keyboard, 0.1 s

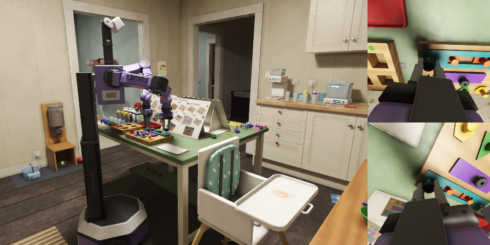R -125 419 1621, 0 100 0, -99 0 11, 29. L -290 424 1789, 0 100 0, 59 0 -81, 29. Base. Camera 504, 0 22 97, 100 0 0

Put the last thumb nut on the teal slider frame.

R> x8 L> f2 x8
